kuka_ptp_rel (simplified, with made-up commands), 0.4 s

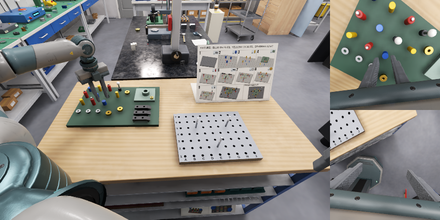R joints 103 55 -84 129 -73 98 -105, 453 -260 224, 0 0 -100, 0 -100 0, 128. L joints 91 86 -95 99 -91 85 -94, 468 625 71, 0 0 -100, 96 -29 0, 34. Torso joints 716. Base. Head 31 45. Camera 124 43 573, 61 36 -71, 51 -86 0

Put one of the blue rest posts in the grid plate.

L: PTP_REL {A1 -2.61, A2 -0.75, A3 -1.29, A4 -1.67, A5 -0.55, A6 -3.85, A7 -0.84}
